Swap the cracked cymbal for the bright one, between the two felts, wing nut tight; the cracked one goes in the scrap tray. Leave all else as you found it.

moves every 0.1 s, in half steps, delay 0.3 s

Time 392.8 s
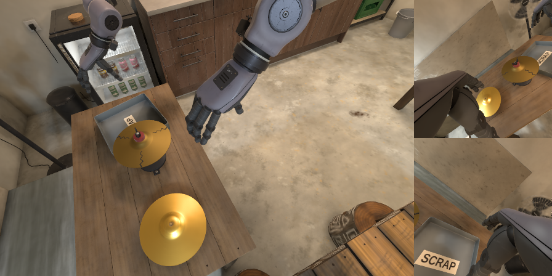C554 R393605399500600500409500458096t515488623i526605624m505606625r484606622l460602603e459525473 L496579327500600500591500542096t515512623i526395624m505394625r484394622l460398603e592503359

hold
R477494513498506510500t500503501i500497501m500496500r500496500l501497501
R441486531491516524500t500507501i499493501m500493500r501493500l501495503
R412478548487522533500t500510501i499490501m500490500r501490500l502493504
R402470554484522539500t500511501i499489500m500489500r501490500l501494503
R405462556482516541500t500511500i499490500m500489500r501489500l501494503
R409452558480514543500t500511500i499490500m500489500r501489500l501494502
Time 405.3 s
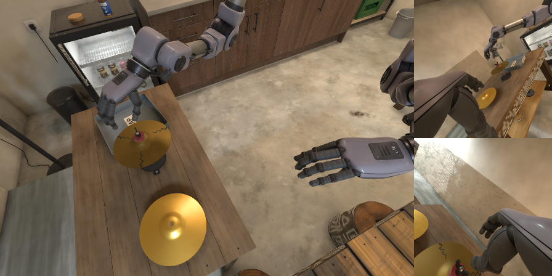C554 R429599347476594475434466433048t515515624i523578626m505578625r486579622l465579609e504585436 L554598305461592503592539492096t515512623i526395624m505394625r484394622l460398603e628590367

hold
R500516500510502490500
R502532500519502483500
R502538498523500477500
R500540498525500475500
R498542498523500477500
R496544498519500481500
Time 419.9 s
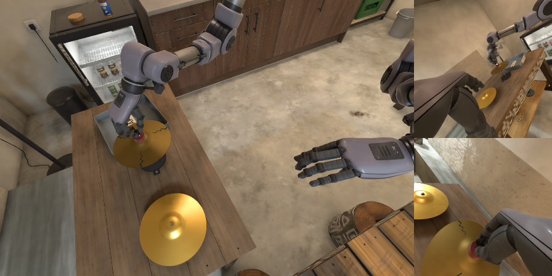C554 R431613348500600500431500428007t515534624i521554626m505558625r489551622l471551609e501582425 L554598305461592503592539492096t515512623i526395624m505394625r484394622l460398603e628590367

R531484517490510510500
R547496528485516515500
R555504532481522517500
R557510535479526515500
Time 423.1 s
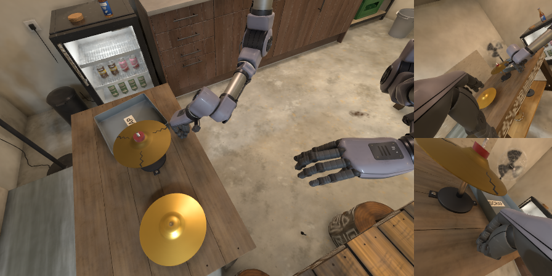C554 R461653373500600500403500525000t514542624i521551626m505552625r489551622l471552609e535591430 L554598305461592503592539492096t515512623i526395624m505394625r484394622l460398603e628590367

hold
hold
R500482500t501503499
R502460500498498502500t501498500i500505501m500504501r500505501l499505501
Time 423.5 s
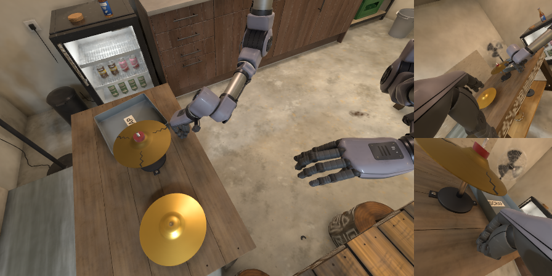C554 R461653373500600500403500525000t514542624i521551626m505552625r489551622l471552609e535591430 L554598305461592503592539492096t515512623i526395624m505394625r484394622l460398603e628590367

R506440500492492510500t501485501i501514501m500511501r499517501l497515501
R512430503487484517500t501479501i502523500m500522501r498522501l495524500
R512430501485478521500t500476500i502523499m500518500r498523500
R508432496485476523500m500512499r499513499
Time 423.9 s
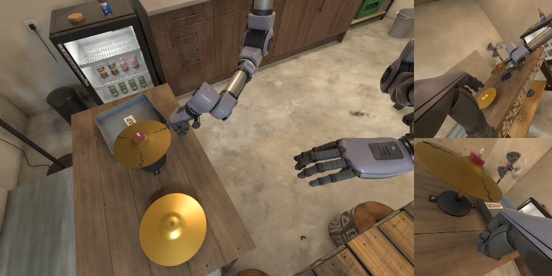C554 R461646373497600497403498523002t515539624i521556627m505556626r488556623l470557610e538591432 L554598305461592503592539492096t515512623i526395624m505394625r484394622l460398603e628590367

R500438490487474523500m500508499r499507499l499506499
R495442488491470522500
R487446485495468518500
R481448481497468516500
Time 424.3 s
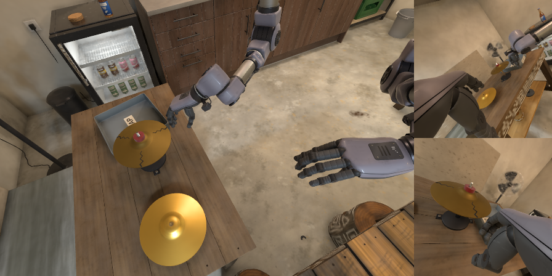C554 R462632371483597485402483507045t515516624i523578626m505575625r487577622l466577610e546591441 L554598305461592503592539492096t515512623i526395624m505394625r484394622l460398603e628590367

R475452477501466514500
R471456475505466512500
R463462472508466508500
R459464470510466504500
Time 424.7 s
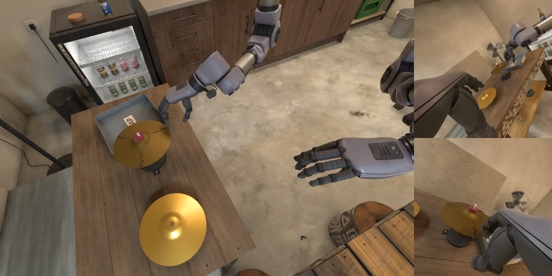C554 R458621367476595479405472485048t515515624i523578626m505578625r486578622l465579609e544591445 L554598305461592503592539492096t515512623i526395624m505394625r484394622l460398603e628590367

R455468468514466499500
R453472466516468497500
R451478466516470493500
R451484468519472489500
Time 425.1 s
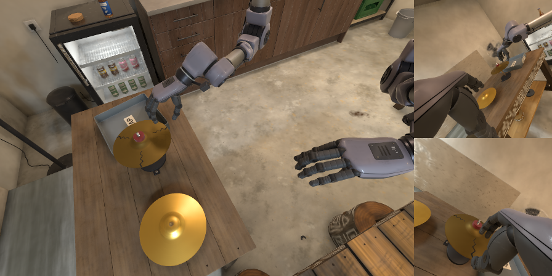C554 R450613361477595480413471460048t515515624i523578626m505578625r486578622l465579609e531591444 L554598305461592503592539492096t515512623i526395624m505394625r484394622l460398603e628590367

R445488466519474485500
R444492463519476483500
R445504466519478483500
R453518472517482483500
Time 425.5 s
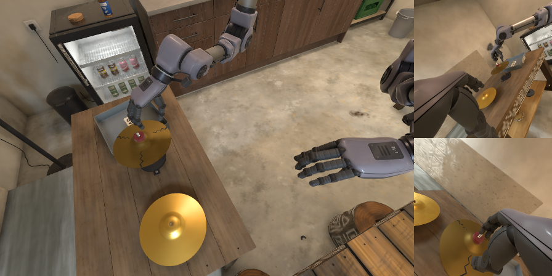C554 R440610354488599489422484439049t515515624i523578626m505578625r486578622l465579609e513588436 L554598305461592503592539492096t515512623i526395624m505394625r484394622l460398603e628590367

R473532485511490488500
R490538496
R502538500
R504530500
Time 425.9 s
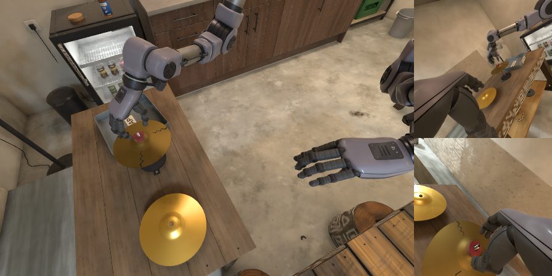C554 R431613349500600500430500429049t515515624i523578626m505578625r486578622l465579609e500582426 L554598304461592503592539492096t515512623i526395624m505394625r484394622l460398603e628590367

R500516500
hold
hold
hold
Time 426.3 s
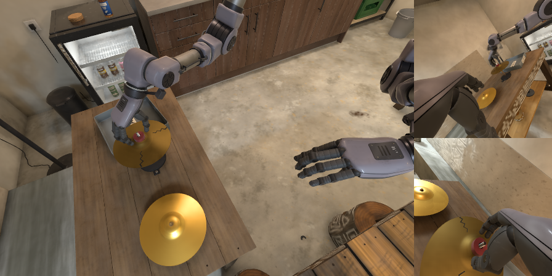C554 R431619349500600500430500429049t515515624i523578626m505578625r486578622l465579609e502583426 L554598305461592503592539492096t515512623i526395624m505394625r484394622l460398603e628590367

hold
hold
hold
R500500498
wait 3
L516508505502504496500
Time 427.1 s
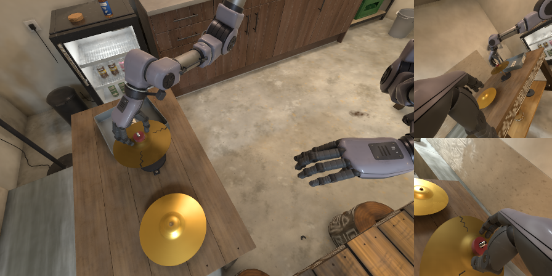C554 R431619349500600500430500429049t515515624i523578626m505578625r486578622l465579609e502583425 L554598305461592503592539492096t515512623i526395624m505394625r484394622l460398603e628590367

L534518511502510490500
R502500500 L551530516503516486500
L561536521505518482500
L569540523507520480500
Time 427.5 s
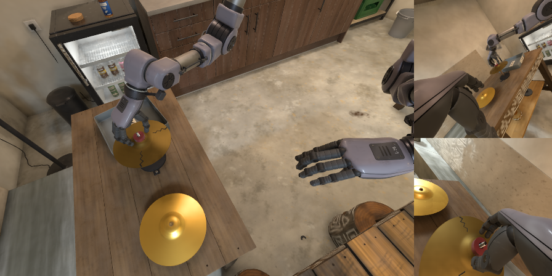C554 R431619348500600500430500429049t515515624i523578626m505578625r486578622l465579609e502583425 L558600306465593505593536489096t515512623i526395624m505394625r484394622l460398603e631590366

L569538523507520480500
L569538523505520480500
L567538523505520480500
L567540523505520480500
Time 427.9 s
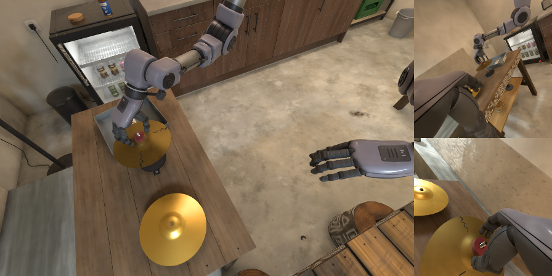C554 R431619349500600500430500429049t515515624i523578626m505578625r486578622l465579609e502583426 L572608311478597513594524477096t515512623i526395624m505394625r484394622l460398603e641589364

L563538521505520480500
L555532518505518482500
L537522514505512488500
L522512507502506494500
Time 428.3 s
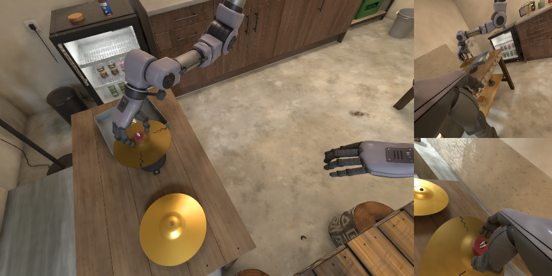C554 R431619349500600500430500429049t515515624i523578626m505578625r486578622l465579609e502583426 L586617316495598518593512464096t515512623i526395624m505394625r484394622l460398603e649588364

hold
hold
hold
hold
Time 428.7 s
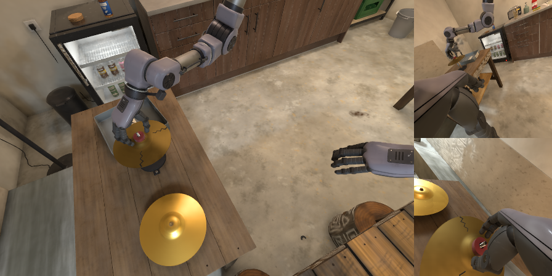C554 R431619349500600500430500429049t515515624i523578626m505578625r486578622l465579609e502583426 L592620318501598520591508459096t515512623i526395624m505394625r484394622l460398603e651587365

hold
Rt500505500i500496500m500497500r500496500l501496500 L484490495500496504500
Rt500506500i499494500m500495500r500495500l501494500 L466480489498490510500
Rr500495500 L449470482495484514500
R500498500t500504500i499494500m500495500r500494500l501495500 L437464479495482518500
R500490500t500504500i499494500m500495500r501494500l501495500 L431462477495480520500
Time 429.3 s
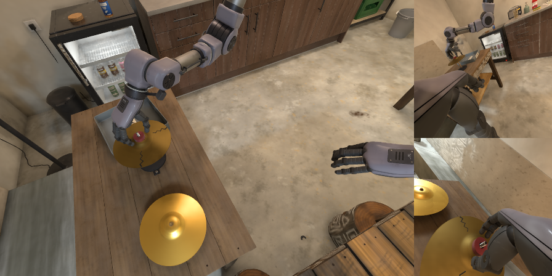C554 R431619349500600500430500429045t515517624i523577626m505577625r487577622l466577609e502583426 L590618317499598520592509461096t515512623i526395624m505394625r484394622l460398603e650588364

R500480500i499494500r501494500l501495500 L433462477495480520500
R500472500t500504500i499494500m500495500r501494500l501495500 L431460477495480520500
R498468500t500504500i499494500m500495500r501494500l501495500 L431460477493480520500
R498468500t500504500i499494500r501494500l501495500 L433462477493480520500
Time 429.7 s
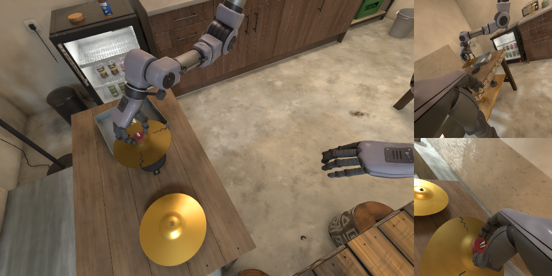C554 R431618349500600500430500429032t515522624i522569626m505571625r487570622l467570609e502582426 L576611313484597515594520473096t515512623i526395624m505394625r484394622l460398603e643589364

R502472500t500504500i499493499m500495500r501494500l501495500 L435464479495480520500
R518476505496498504500t500505500i499493499m500495500r501494500l501496500 L447470484495484516500
R536482510490494510500t500505500i499494500m500495500r501494500l501496500 L460476488495488512500
R555496516483488517500t500505500i500496500m500495500r501494499l501495500 L480488495498494506500
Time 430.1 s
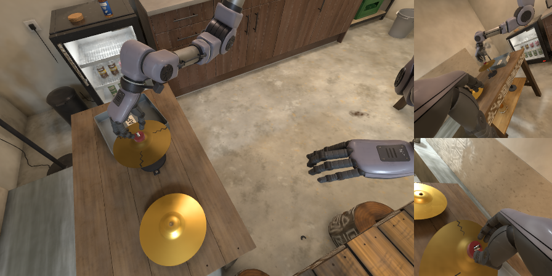C554 R431612349500600500430500429022t515527624i522562626m505565625r488562622l468564609e500582425 L561603307469595508594532486096t515512623i526395624m505394625r484394622l460398603e632589365

R571506519481484521500t500505500i500495500m500495500r501494499
R581516522481480521500t500505500i500495500m500495500r500495500l501495500
R583522518483476521500t500505500m500495500l501495500
R581530516487472521500t500505500m500495500l501495500
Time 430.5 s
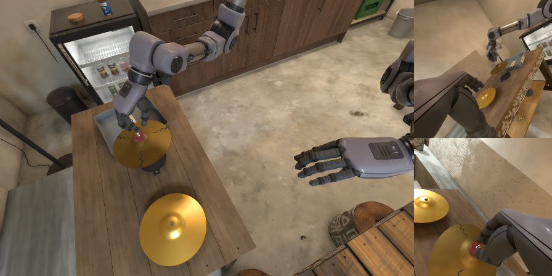C554 R439609351491599491435487425010t515532624i521555625m505559625r489555622l469559609e510587436 L554598305462592504592539492096t515512623i526395624m505394625r484394622l460398603e627590366

R582538512493470518500t500505500m500495500
R578550507499468512500t500505500
R572558503508466506500t500503499i500498499m500499499
R560566499514466499500t501507497i500496498m500498499
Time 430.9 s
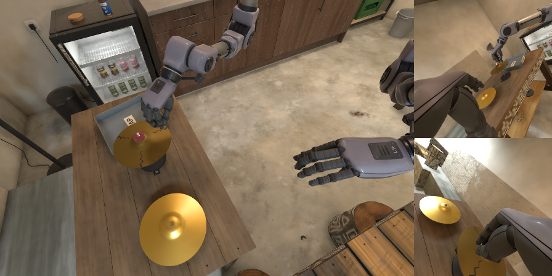C554 R456614354478595478452470417000t515538625i521551626m505553625r489551622l471553609e527591449 L554598305462592504592538492096t515512623i526395624m505394625r484394622l460398603e627590367

R548572494518470493500t502512495i499493497m500497498
R532574489521474489500t501505499i500497499m500499500
R521576487523476485500
R509578484525480481500
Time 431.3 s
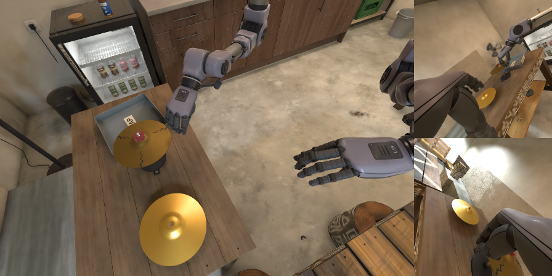C554 R470626355480596479474475407000t515541624i521551625m505551625r489551622l471552609e535591450 L554598305462592503592538492096t515512623i526395624m505394625r484394622l460398603e627590367

R499580484525484479500
R497572488517490485500
R498560494508494490500
R500544498
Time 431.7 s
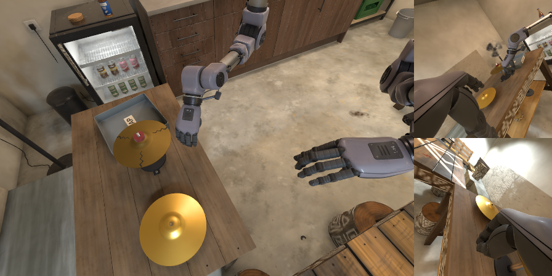C554 R475643352494600494488493401000t515541624i521551626m505551625r489551622l471552609e528591440 L554598305462592503592538492096t515512623i526395624m505394625r484394622l460398603e627590367

R500526500
R500510500
hold
hold
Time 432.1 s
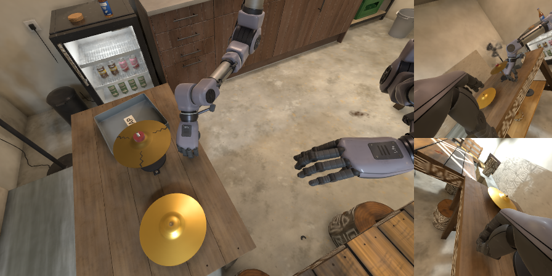C554 R474654351500600500492500400000t515541624i521552626m505551625r489551622l471552609e525591436 L554598305462592503592538492096t515512623i526395624m505394625r484394622l460398603e627590367

hold
R500480500t501501499i500499499m500502500r500502500l500502500
R500458502t500490500i501510501m500507500r499508500l498507501
R502436506494504508500t500477501i502524502m500518501r498519501l496518501
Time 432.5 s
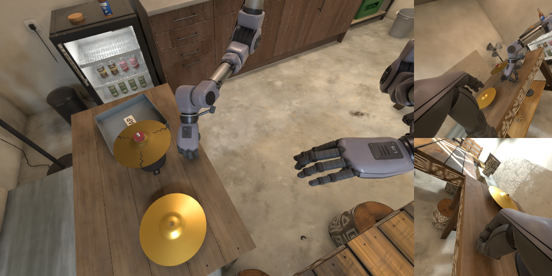C554 R474655351500600500492500400000t515541624i521552626m505551625r489551622l471552609e526591436 L554598305462592503592538492096t515512623i526395624m505394625r484394622l460398603e627590367

R503424512485510513500t500477501i502523501m500522501r498522500l496521500
R501416516479514517500t500482500i501513499m500516500r499515500
R493414516475518519500i501508498m500512499r499509499l498508499 L500500500
R481414513475522517500r499506499l499506500
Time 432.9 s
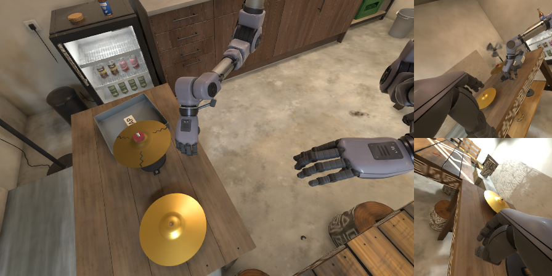C554 R475643352495600495488494401030t515524625i523570627m505566626r487567623l468568610e529591441 L554598305462592503592538492096t515512623i526395624m505394625r484394622l460398603e627590367

R472414511477526513500l499504500
R456416506480530507500r500503500
R440420501484532503500
R426430495490534496500
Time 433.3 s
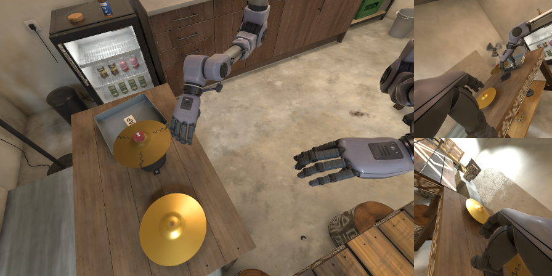C554 R471625355482596480475476406047t515516625i523578625m505578625r486578621l465578610e534591450 L554598305462592504592538492096t515512623i526395624m505394625r484394622l460398603e627590366

R420442492499534488500
R416458488505532482500
R415474484511528480500
R417490480517524479500
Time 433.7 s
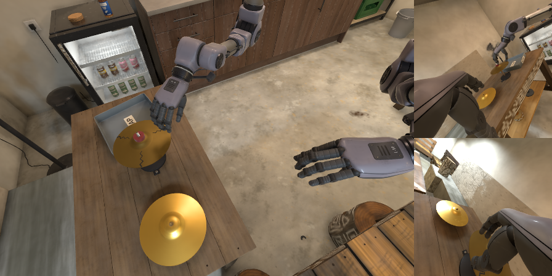C554 R454609354480596479450472418048t515515624i523578625m505578625r486579622l465579610e524590448 L554598305462592503592538492096t515512623i526395624m505394625r484394622l460398603e627590367

R421502479519522479500
R427518481519518479500
R437534483519514481500
R464542490512506491500
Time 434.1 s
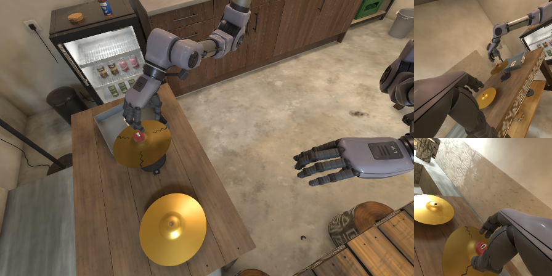C554 R437608350493600493433490426048t515515624i523578625m505578625r486579622l465579610e507586435 L554598305462592503592538492096t515512623i526395624m505394625r484394622l460398603e627590367

R490544496504502498500
R502542500
R502532500
R500516500
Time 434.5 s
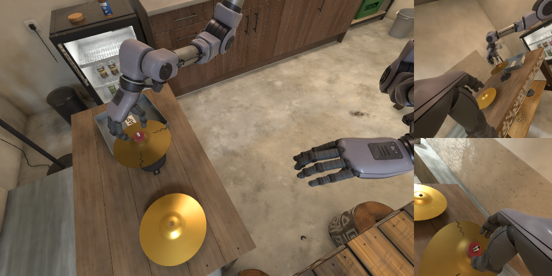C554 R431615348500600500430500429048t515515624i523578625m505578625r486579622l465579610e501582425 L554598305462592503592538492096t515512623i526395624m505394625r484394622l460398603e627590367

hold
hold
hold
hold
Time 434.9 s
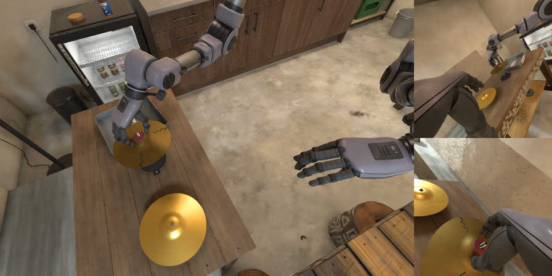C554 R431619348500600500430500429048t515515624i523578625m505578625r486579622l465579610e502583426 L554598305462592503592538492096t515512623i526395624m505394625r484394622l460398603e627590366

Rt500504500i500497500m500497500r500496500l501498500
Rt500506500i500495500m500496500r500495500l501496500
Rm500496500r500495500
Rt500505500i500495500m500496500r500495500l501496500
Rt500504500i500495500m500496500r500495500l501496500
Rt500504500i500495500m500496500r500495500l501496500
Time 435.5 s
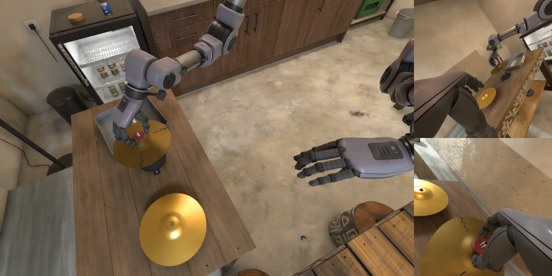C554 R431619349500600500430500429040t515520625i523574625m505575625r487574622l466576610e502583426 L554598305462592503592538492096t515512623i526395624m505394625r484394622l460398603e627590366

Rt500504500i500495500m500496500r500495500l501496500
Rt500505500i500495500m500496501r500495500l501495500
Rt500501500i500499500m500501501l501495500
Rt501507498i500498499m500500499l501496500
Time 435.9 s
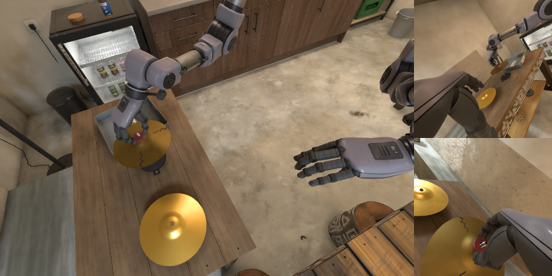C554 R431619349500600500430500429031t515524625i522569625m505570625r487569622l467571610e502583426 L554598305462592503592538492096t515512623i526395624m505394625r484394622l460398603e627590366

Rt501512497i500495499m500498499r500499500
Rt501515496i499493498m500496498
hold
Rt501514497i499492498m500495499r500499500l500499500
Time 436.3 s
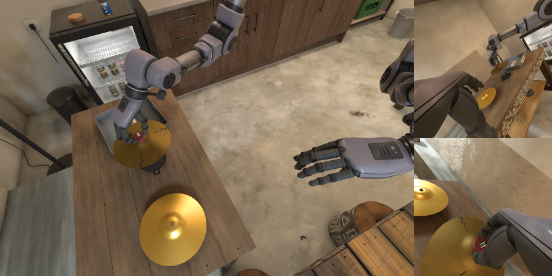C554 R431619349500600500430500429029t515525624i522569625m505570625r488565622l468566610e502583426 L554598305462592503592538492096t515512623i526395624m505394625r484394622l460398603e627590366

R498494500
R498484500t501511497i499493498m500496499r500499500l500499500
R498476498t501509498i500494499
R498470498
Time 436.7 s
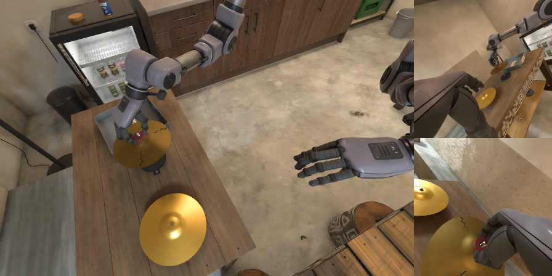C554 R431619349500600500430500429028t515526624i522568625m505570625r488564622l468565610e502583426 L554598305462592503592538492096t515512623i526395624m505394625r484394622l460398603e627590366

R500468500
R500470500
R508474502498498502500
R524478507494496506500
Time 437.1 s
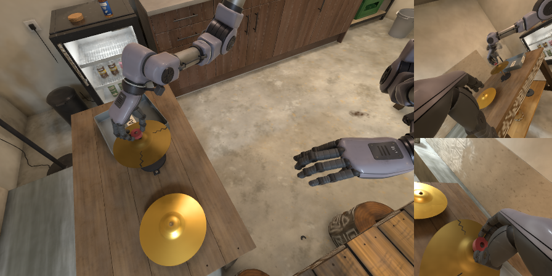C554 R431613348500600500430499429028t515526624i522568625m505570625r488564622l468565610e501582426 L554598305462592503592538492096t515512623i526395624m505394625r484394622l460398603e627590366

R547488514487490513500
R567502519483486519500
R577512519481482521500t501511498
R579516519481478521500t501512497i499493498
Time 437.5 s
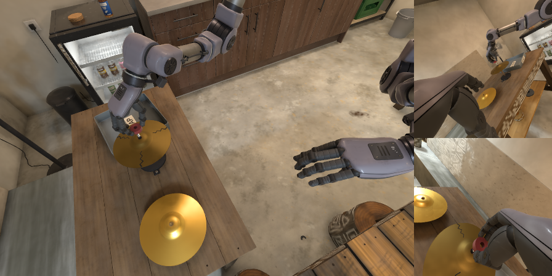C554 R436609350494600495432492427028t515526624i522568625m505570625r488564622l468565610e504584431 L554598305462592503592538492096t515512623i526395624m505394625r484394622l460398603e627590366

R579524517485474521500t501514497i499492498m500495499
R583534516491472520500
R584546510497468514500
R576554505504468508500t501513497m500495498
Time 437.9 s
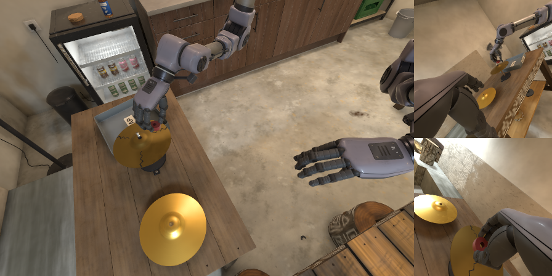C554 R451611353481596480447473420028t515526624i522568625m505570625r488564622l468565610e520590445 L554598305462592504592538492096t515512623i526395624m505394625r484394622l460398603e627590366

R564562501510466504500
R554568496514468497500
R540574492520470491500t501512497
R527576487523474485500t501513497
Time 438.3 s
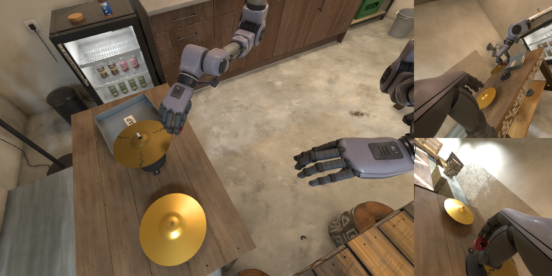C554 R467622355478595477469471409028t515526624i522568625m505570625r488564622l468565610e534591451 L554598305462592504592538492096t515512623i526395624m505394625r484394622l460398603e627590366

R515576485523480481500
R503578484525482479500
R497574486521486483500
R496566490513492489500
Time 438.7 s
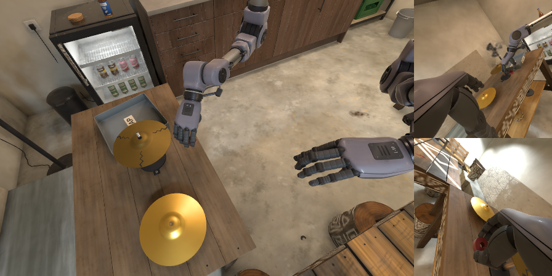C554 R474639353490599489485488402028t515526624i522568625m505570625r488564622l468565610e532591444 L554598305462592503592538492096t515512623i526395624m505394625r484394622l460398603e627590367

R500552496506496494500
R500536500
R500518500
Rt500508498i500494499m500496499
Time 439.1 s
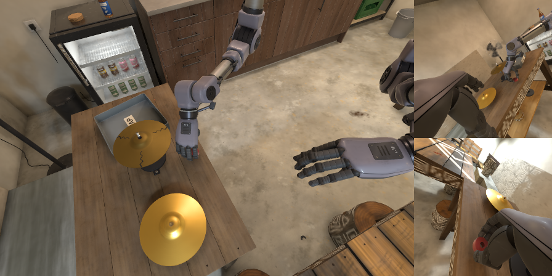C554 R474653351500600500492500400028t515526624i522568625m505570625r488564622l468565610e526591436 L554598305462592503592538492096t515512623i526395624m505394625r484394622l460398603e627590367

hold
hold
R500502500t501507499i500496499m500497499
Rt500503500i500499500m500499500
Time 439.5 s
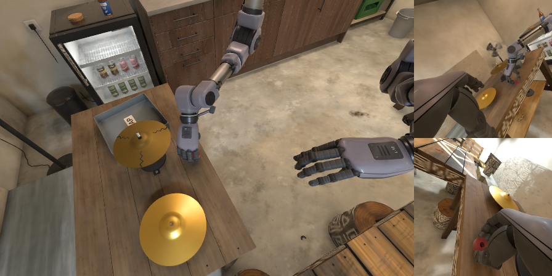C554 R474655351500600500492500400028t515526624i522568625m505570625r488564622l468565610e525591435 L554598305462592503592538492096t515512623i526395624m505394625r484394622l460398603e627590367

Rt501500500i500501500m500501500
Rr500501500l500501500
Rt500500499i500501500m500501500r500502500l500502500
Rt500499500i500501500m500501500
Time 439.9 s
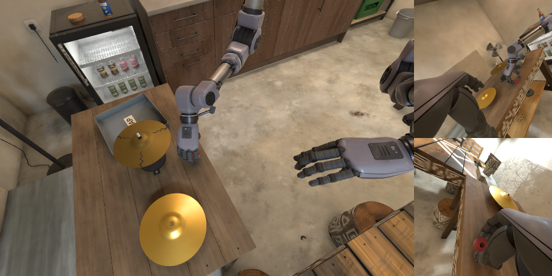C554 R474655351500600500492500400030t514524625i522568626m505570625r488564622l468565610e525591435 L554598305462592503592538492096t515512623i526395624m505394625r484394622l460398603e627590366

Rt500497500i500503500m500503500r500504500l499504500
R498498500t500492500i501507500m500507500r499508500l498508500
R498484500t500492500i501508500m500508500r499510500l498511500
R502466502500504498500m500505500r499510500l498510500
